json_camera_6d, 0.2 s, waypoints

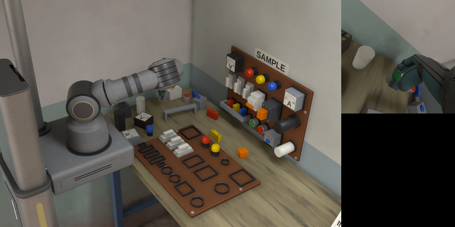R -38 -80 1914, 0 83 56, -17 -55 82, 25, tips 12 19 104, 18 57 105, 3 57 105. Base. Camera 1081, 0 -83 -56
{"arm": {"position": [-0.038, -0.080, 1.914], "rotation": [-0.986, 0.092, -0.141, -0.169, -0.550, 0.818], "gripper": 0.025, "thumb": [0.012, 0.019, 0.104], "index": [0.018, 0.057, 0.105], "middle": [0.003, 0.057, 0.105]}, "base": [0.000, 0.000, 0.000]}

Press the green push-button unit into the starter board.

{"arm": {"position": [-0.030, -0.002, 1.766], "rotation": [-0.985, 0.088, -0.150, -0.173, -0.551, 0.817], "gripper": 0.010, "thumb": [0.015, 0.047, 0.094], "index": [0.017, 0.039, 0.099], "middle": [0.004, 0.047, 0.101]}, "base": [0.000, 0.000, 0.000]}
